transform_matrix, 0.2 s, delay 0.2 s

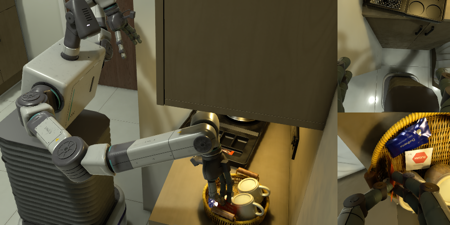R 806 -388 958, 32 -12 -94, 36 93 0, 0, tips 0 -8 147, 12 5 148, -12 5 149. L 330 123 1155, 42 0 -91, 0 -100 0, 126, tips 0 75 145, 12 -74 147, -12 -74 147. Camera 859 -1149 1751, -23 80 -55, 96 28 0
right matrix: -0.876 0.363 0.319 0.806 0.341 0.932 -0.124 -0.388 -0.342 0.000 -0.940 0.958; gripper: 0.000; thumb: 0.000 -0.008 0.147; index: 0.012 0.005 0.148; middle: -0.012 0.005 0.149
left matrix: 0.907 -0.001 0.421 0.330 -0.002 -1.000 0.001 0.123 0.421 -0.002 -0.907 1.155; gripper: 0.126; thumb: 0.000 0.075 0.145; index: 0.012 -0.074 0.147; middle: -0.012 -0.074 0.147

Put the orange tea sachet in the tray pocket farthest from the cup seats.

right matrix: -0.871 0.350 0.345 0.804 0.327 0.937 -0.124 -0.383 -0.367 0.005 -0.930 0.992; thumb: 0.000 -0.001 0.144; index: 0.012 -0.002 0.146; middle: -0.012 -0.002 0.146
